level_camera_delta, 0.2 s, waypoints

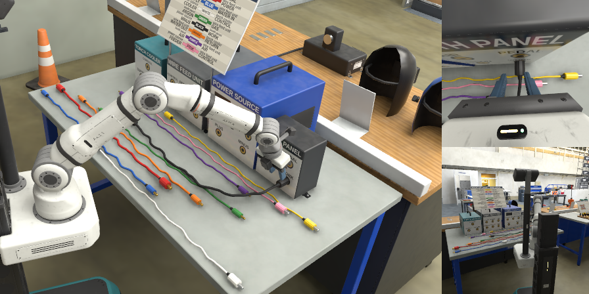R 270 1053 1328, 29 92 27, 68 1 -73, 37. Base. Camera 1162, 4 59 81, 100 -7 0

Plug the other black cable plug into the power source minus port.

R459494526500489500500 B500500500
